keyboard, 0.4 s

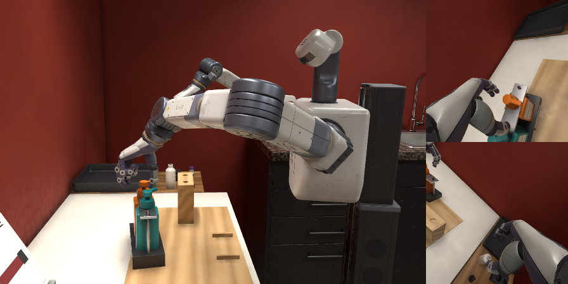R -105 228 1481, 0 100 0, -97 0 -25, 52, tips 15 13 125, 24 80 126, 7 80 125, -10 40 66, -22 39 59. L -192 329 1015, 0 100 -1, 91 -1 -42, 68, tips 16 -6 125, 24 -90 125, 6 -90 125, -10 -40 66, -22 -39 60. Base. Camera 1317, 0 20 98, 100 -2 0

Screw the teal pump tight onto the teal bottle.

R> x1 L> d15 r13 s22 z3 thumb -1 1 0
